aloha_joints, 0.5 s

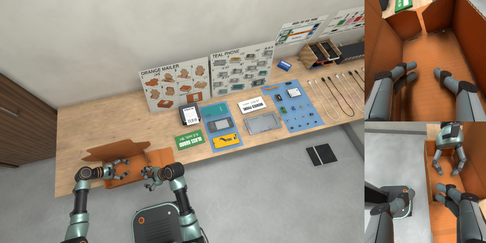R joints -13 8 114 51 -91 6, 361 -106 119, 8 69 -72, 99 -1 10, 40, tips 0 -29 145, 12 28 146, -12 28 147. L joints 7 -8 75 39 -77 -21, 466 9 25, 9 -71 -69, -95 14 -27, 32, tips 0 25 145, 12 -24 147, -12 -25 147. Torso joints 864. Base. Camera 221 -301 1094, 39 -7 -92, -24 -97 -3
[0.122, -0.142, 1.302, 0.673, -1.350, -0.370, 0.25, 0.000, 0.025, 0.145, 0.012, -0.024, 0.147, -0.012, -0.025, 0.147, -0.227, 0.139, 1.986, 0.896, -1.583, 0.106, 0.32, 0.000, -0.029, 0.145, 0.012, 0.028, 0.146, -0.012, 0.028, 0.147, 0.864, 0.000, 0.000, 0.000]

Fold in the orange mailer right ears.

[0.120, -0.141, 1.274, 0.666, -1.316, -0.397, 0.32, 0.000, 0.033, 0.148, 0.012, -0.025, 0.146, -0.012, -0.024, 0.147, -0.444, 0.323, 2.089, 0.880, -1.176, 0.028, 0.31, 0.000, -0.029, 0.145, 0.012, 0.028, 0.146, -0.012, 0.028, 0.146, 0.863, 0.000, 0.000, 0.000]
